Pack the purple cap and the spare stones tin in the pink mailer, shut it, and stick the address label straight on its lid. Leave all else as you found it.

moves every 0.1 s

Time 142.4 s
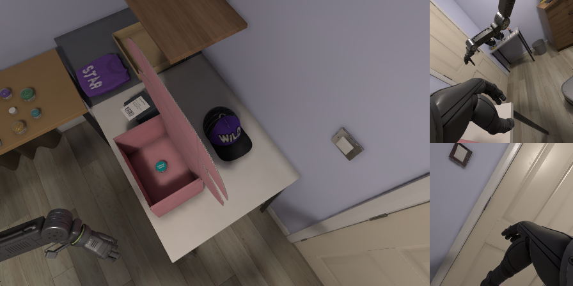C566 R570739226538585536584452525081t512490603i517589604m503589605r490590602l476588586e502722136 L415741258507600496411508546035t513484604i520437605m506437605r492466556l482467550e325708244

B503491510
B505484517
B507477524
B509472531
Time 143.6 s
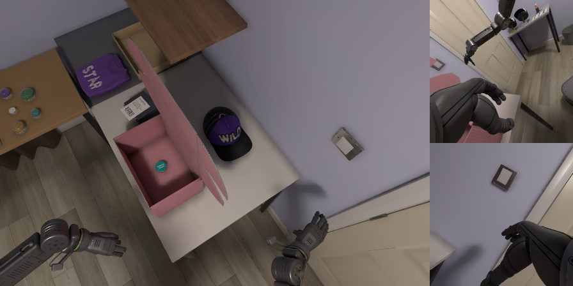C566 R575738284523585547570452552081t512490603i517589604m503589605r490590602l476588586e543722175 L419741260508600499401508512035t513484604i520437605m506437605r492466556l482467550e339708216

R500499499 B524435572
B525433574
B525431575
B526431576
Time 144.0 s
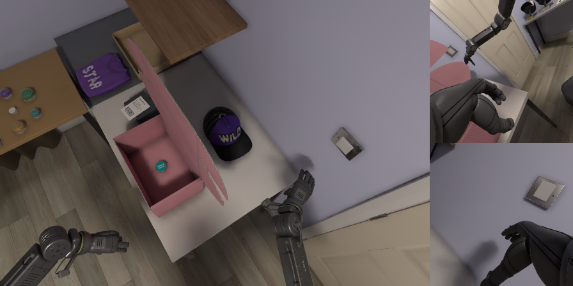C566 R569738319512585551557452566081t512490603i517589604m503589605r490590602l476588586e561722206 L421740262508600501401508490035t513484604i520437605m506437605r492466556l482467550e353708201

B526432576
B525432575
L498500499 B524433573
B524435572
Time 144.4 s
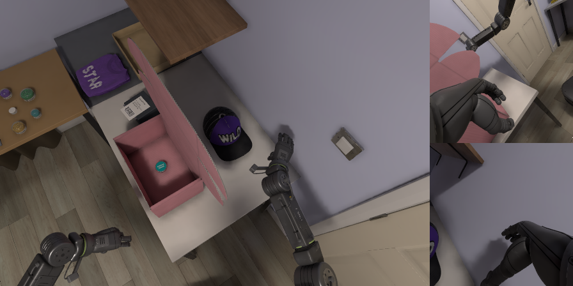C566 R554739352501585552541452578081t512490603i517589604m503589605r490590602l476588586e572722241 L423741264507600502405508469035t513484604i520437605m506437605r492466556l482467550e370708190

B523437569
B522440566
B520443562
B519447558
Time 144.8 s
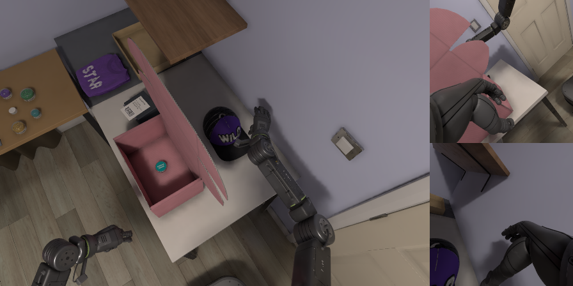C566 R535739379490585551525452584081t512490603i517589604m503589605r490590602l476588586e574722273 L424741266507600504413507450035t513484604i520437605m506437605r492466556l482467550e387708183

B517452553
B515457548
B513462542
B511467536
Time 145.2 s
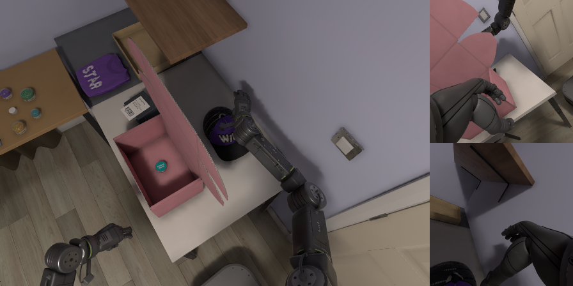C566 R518739396483585549513452587081t512490603i517589604m503589605r490590602l476588586e572722296 L424741268506600504422507438035t513484604i520437605m506437605r492466556l482467550e399708180

B509472529
B506478523
B504485516
B503492510
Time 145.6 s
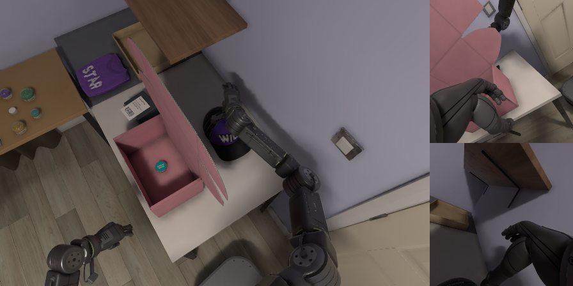C566 R509739403480585548506452588081t512490603i517589604m503589605r490590602l476588586e570722308 L425741269506600505426507433035t513484604i520437605m506437605r492466556l482467550e406708179

hold
hold
hold
hold
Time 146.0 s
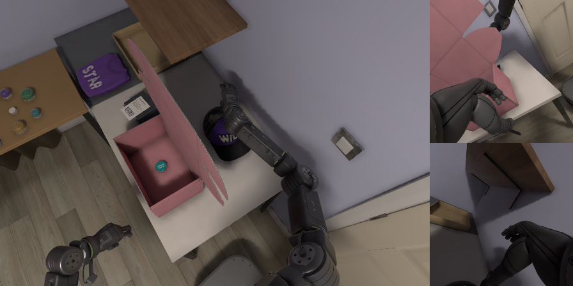C566 R507738403479585548506452588081t512490603i517589604m503589605r490590602l476588586e570722309 L424741268506600505427508432035t513484604i520437605m506437605r492466556l482467550e407708179

hold
hold
hold
hold
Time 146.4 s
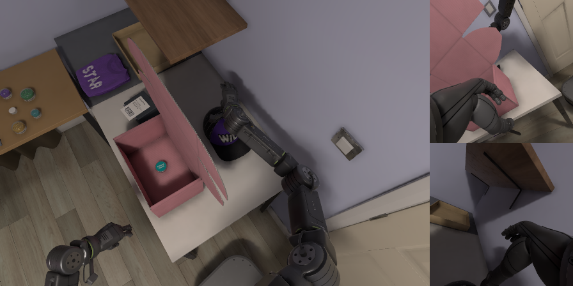C566 R508739403479585548506452588081t512490603i517589604m503589605r490590602l476588586e570722309 L424741269506600505427508432035t513484604i520437605m506437605r492466556l482467550e407708179

R500505499498508503500
R499511501496516507500
R498519503494524511500
R496523503493529512500
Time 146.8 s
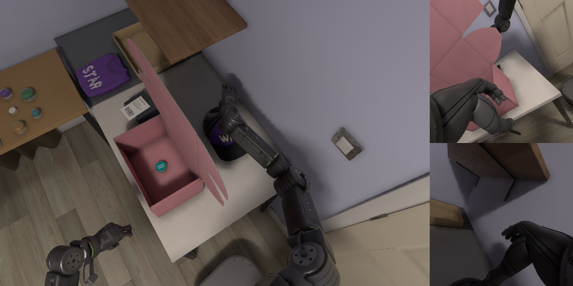C566 R507743404481586547527458587081t512490603i517589604m503589605r490590602l476588586e564724308 L424741269506600505427508432035t513484604i520437605m506437605r492466556l482467550e407708179

R496525502493531513500
R495525500493532513500
R496523498493531512500
R497520496494529511500
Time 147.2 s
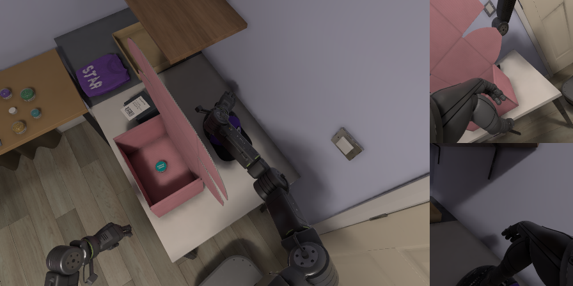C566 R506752405485587546563472573081t512490603i517589604m503589605r490590602l476588586e547725307 L424741269506600505427508432035t513484604i520437605m506437605r492466556l482467550e407708179

R498514494495524509500
R499509493496519506500
R500504495497512503500
hold
